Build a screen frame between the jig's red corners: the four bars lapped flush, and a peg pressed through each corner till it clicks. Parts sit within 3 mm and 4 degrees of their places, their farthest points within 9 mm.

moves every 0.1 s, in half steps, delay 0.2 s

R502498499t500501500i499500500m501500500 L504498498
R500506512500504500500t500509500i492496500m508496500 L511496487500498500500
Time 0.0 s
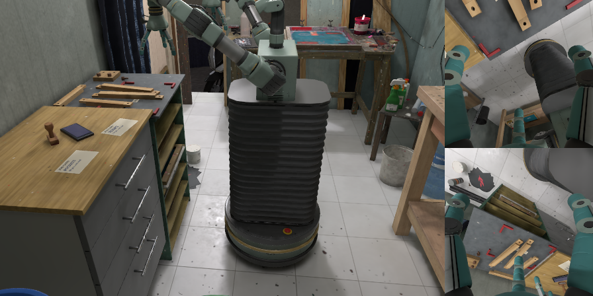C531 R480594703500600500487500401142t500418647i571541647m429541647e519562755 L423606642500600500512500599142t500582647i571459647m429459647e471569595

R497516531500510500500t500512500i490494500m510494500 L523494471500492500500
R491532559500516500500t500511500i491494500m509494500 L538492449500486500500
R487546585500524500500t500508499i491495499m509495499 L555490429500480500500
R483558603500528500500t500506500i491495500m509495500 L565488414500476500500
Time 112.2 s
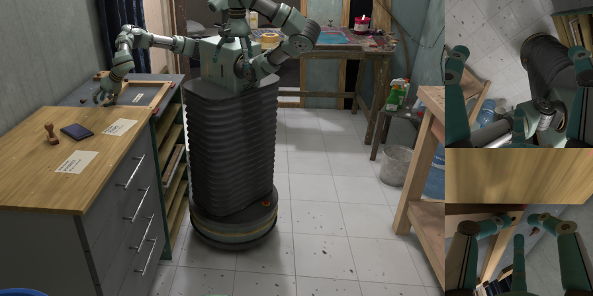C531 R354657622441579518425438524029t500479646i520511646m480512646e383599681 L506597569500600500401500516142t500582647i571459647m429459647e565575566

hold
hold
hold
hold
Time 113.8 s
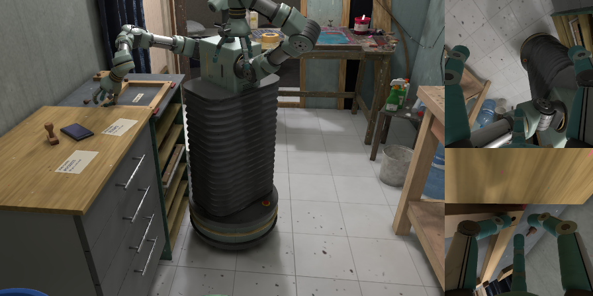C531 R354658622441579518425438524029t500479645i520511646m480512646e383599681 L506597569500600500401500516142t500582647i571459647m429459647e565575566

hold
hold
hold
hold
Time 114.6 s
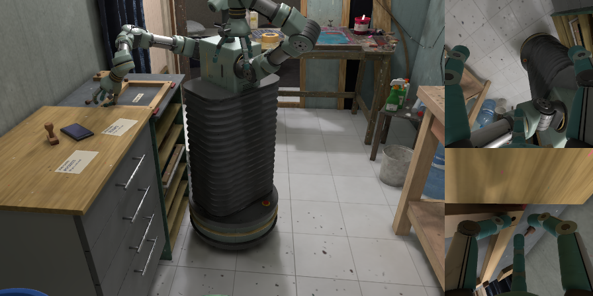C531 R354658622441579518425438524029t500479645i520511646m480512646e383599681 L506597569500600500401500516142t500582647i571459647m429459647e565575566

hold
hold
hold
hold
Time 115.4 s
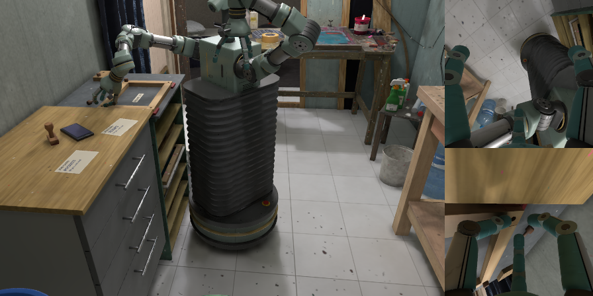C531 R354658622441579518425438524029t500479645i520511646m480512646e383599681 L506597569500600500401500516142t500582647i571459647m429459647e565575566

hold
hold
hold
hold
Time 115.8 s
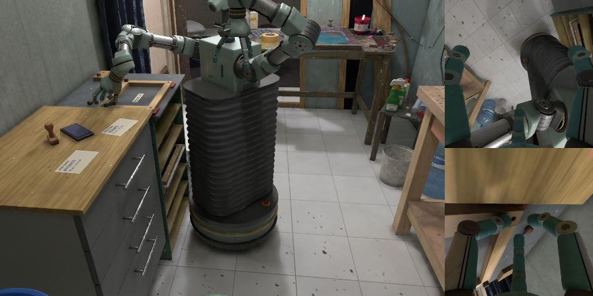C531 R354658622441579518425438524029t500479645i520511646m480512646e383599681 L506597569500600500401500516142t500582647i571459647m429459647e565575566

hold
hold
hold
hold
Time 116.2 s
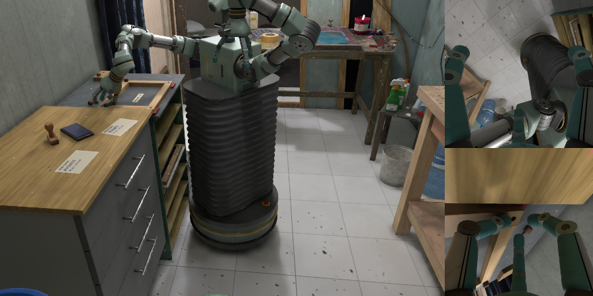C531 R354658622441579518425438524029t500479645i520511646m480512646e383599681 L506597569500600500401500516142t500582647i571459647m429459647e565575566

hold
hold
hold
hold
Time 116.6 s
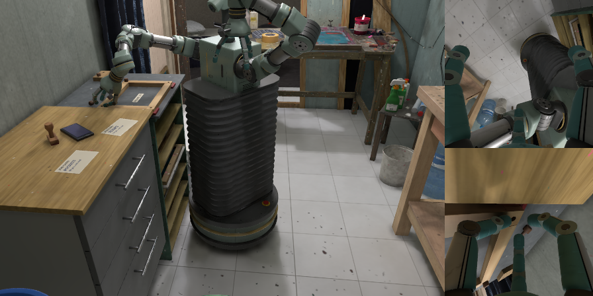C531 R354658622441579518425438524029t500479645i520511646m480512646e383599681 L506597569500600500401500516142t500582647i571459647m429459647e565575566

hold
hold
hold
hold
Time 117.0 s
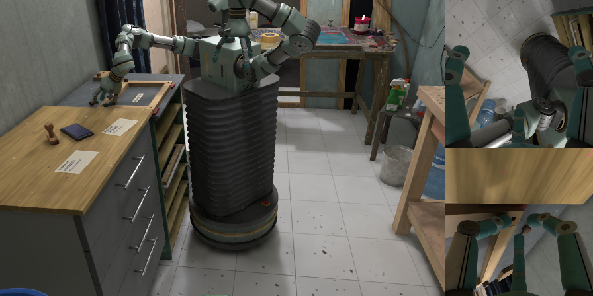C531 R354658622441579518425438524029t500479645i520511646m480512646e383599681 L506597569500600500401500516142t500582647i571459647m429459647e565575566

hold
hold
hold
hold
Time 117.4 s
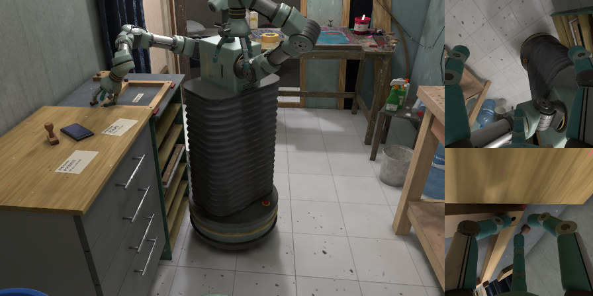C531 R354658622441579518425438524029t500479645i520511646m480512646e383599681 L506597569500600500401500516142t500582647i571459647m429459647e565575566

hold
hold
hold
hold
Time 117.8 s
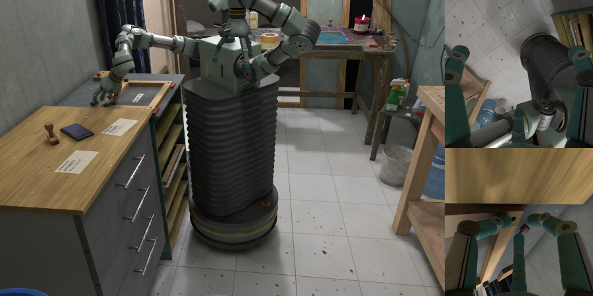C531 R354658622441579518425438524029t500479645i520511646m480512646e383599681 L506597569500600500401500516142t500582647i571459647m429459647e565575566

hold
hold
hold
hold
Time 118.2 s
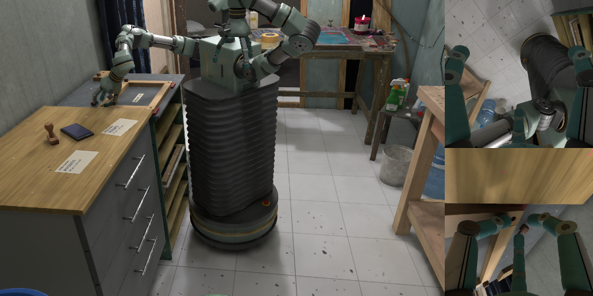C531 R354658622441579518425438524029t500479645i520511646m480512646e383599681 L506597569500600500401500516142t500582647i571459647m429459647e565575566

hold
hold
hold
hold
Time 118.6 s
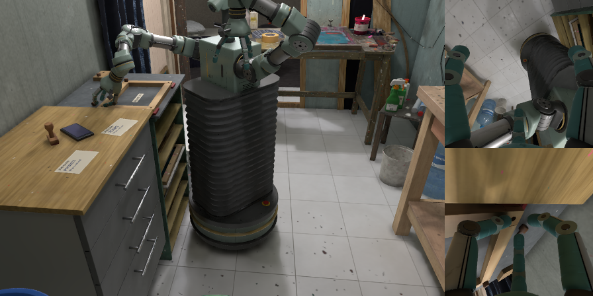C531 R354658622441579518425438524029t500479645i520511646m480512646e383599681 L506597569500600500401500516142t500582647i571459647m429459647e565575566

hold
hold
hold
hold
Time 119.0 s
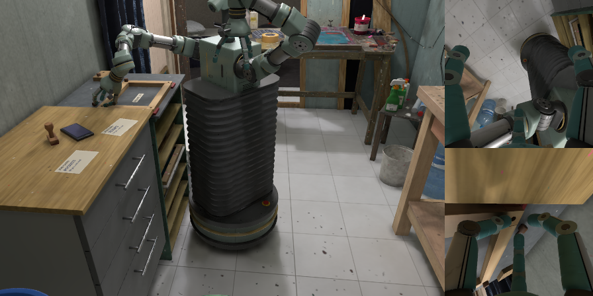C531 R354658622441579518425438524029t500479645i520511646m480512646e383599681 L506597569500600500401500516142t500582647i571459647m429459647e565575566

Rt500479504
hold
hold
hold
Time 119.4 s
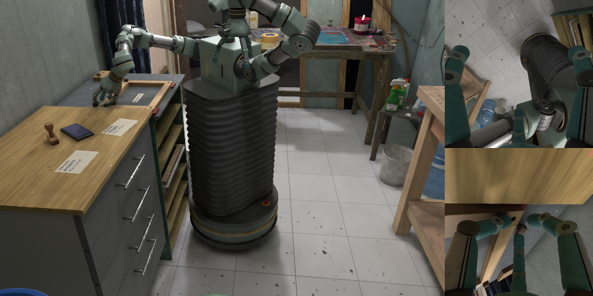C531 R354658622441579518425438524029t500479645i520511646m480512646e383599681 L506597569500600500401500516142t500582647i571459647m429459647e565575566

Rt500480506
Rt500480506
hold
hold
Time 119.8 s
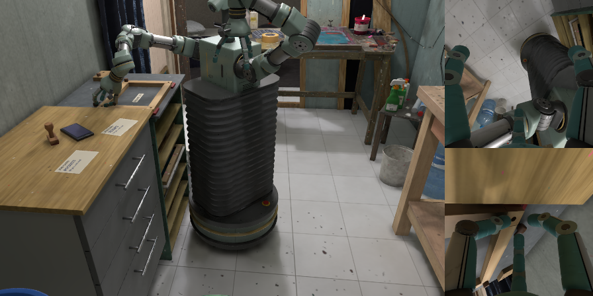C531 R354658622441579518425439524029t500478645i520511646m480512646e383599681 L506597569500600500401500516142t500582647i571459647m429459647e565575566

hold
hold
hold
Rt500481506
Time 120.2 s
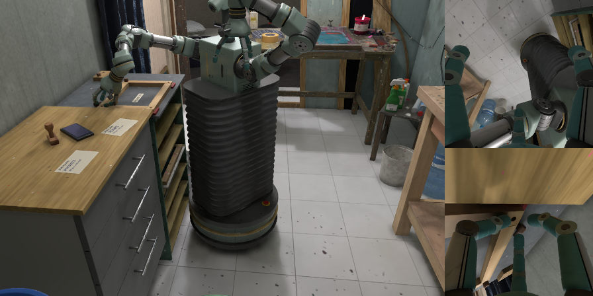C531 R354658622441579518425439524029t500478645i520511646m480512646e383599681 L506597569500600500401500516142t500582647i571459647m429459647e565575566

hold
hold
R500490504t500477505i503502500m497502500
R499470510497504499500t500476505
